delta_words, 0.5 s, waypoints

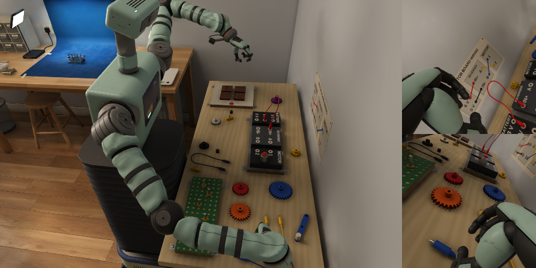R 119 861 490, -33 93 16, 44 0 90, 14, tips 14 21 90, 14 58 91, 5 36 63. L 158 584 1172, 23 96 -18, -74 29 61, 14, tips 14 -21 91, 14 -59 92, 5 -36 63. Base. Camera 907, -4 64 77, 100 6 0

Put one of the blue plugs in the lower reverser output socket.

R left 17 down 48 away 7 tipaway 1 ccw 1 tipleft 1 open 1t500499500i500501500m500500500 L right 1 open 1t500500500i500500500m500500500 B500500500
